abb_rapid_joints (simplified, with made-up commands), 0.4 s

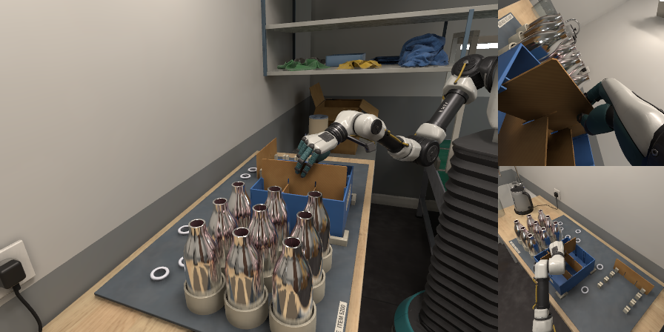R joints 39 0 83 4 -53 -30, 709 -241 1071, 56 -25 -79, 80 40 44, 0, tips 9 44 121, 24 49 125, 7 56 126, -10 43 56, -22 42 50. Torso joints 405. Base. Camera 1222 406 1409, -43 -83 -36, -88 48 -5
MoveAbsJ [39.2,0.4,82.8,3.6,-53.1,-30.3], v10, fine, tool0;
g_MoveTo 0.0;
Set_thumb [9.3,43.9,121.4];
Set_index [24.0,49.0,124.8];
Set_middle [6.6,55.7,125.7];
Set_ring [-10.1,43.4,55.6];
Set_little [-22.1,41.8,50.4];
Set_torso [405.4];
Set_base [0.0,0.0,0.0];

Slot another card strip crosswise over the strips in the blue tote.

MoveAbsJ [38.1,0.4,81.8,3.7,-51.0,-30.4], v40, fine, tool0;
Set_thumb [29.4,91.8,81.4];
Set_index [16.5,27.8,112.7];
Set_middle [3.6,20.6,95.7];
Set_ring [-10.2,43.7,55.5];
Set_little [-21.7,41.9,50.3];
Set_base [0.2,0.1,0.0];
